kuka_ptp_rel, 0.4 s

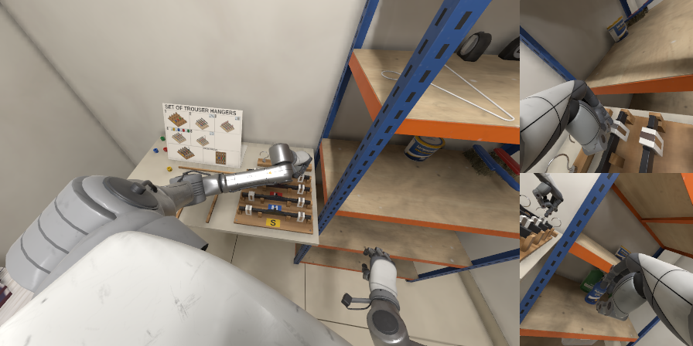R joints 42 54 -115 118 -44 -85 127, 447 -187 922, 49 5 -87, 87 7 49, 26, tips 15 30 134, 25 71 135, 6 72 136, -11 72 131. L joints 25 33 -42 99 17 -53 34, 672 165 946, 16 -6 -98, -92 35 -18, 0, tips 22 -48 87, 19 -52 135, 7 -47 80, -10 -43 71. Torso joints 900. Base. Head 33 51. Camera 120 41 1593, 53 34 -78, 55 -84 0

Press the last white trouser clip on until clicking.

R: PTP_REL {A1 0.11, A2 -0.12, A3 0.09, A4 -0.31, A5 0.28, A6 0.30, A7 0.09}
R: GRIP(25.7)
L: PTP_REL {A1 -0.47, A2 -0.90, A3 -1.25, A4 -4.00, A5 -1.16, A6 3.86, A7 0.19}
